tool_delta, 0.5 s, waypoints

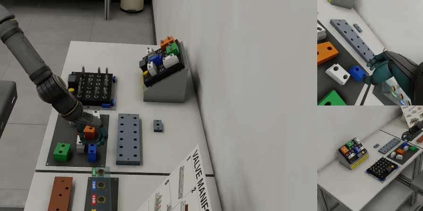R -134 815 1024, 0 100 0, 100 0 10, 29, tips 12 18 105, 18 60 105, 3 60 105. Base. Camera 880, 4 55 84, 100 -8 0

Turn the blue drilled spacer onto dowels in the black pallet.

R501502534500500501499t500500499i500500500m500500500 B500500500
